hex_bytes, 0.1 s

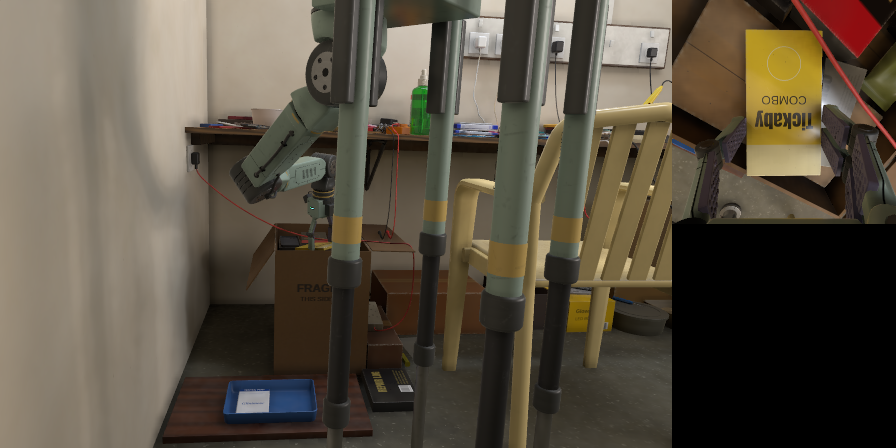R -29 342 1518, 1 98 18, 74 -13 66, 77. Camera 764, 1 18 98, 100 -3 0

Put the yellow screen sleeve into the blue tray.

80D8017E1800800800705
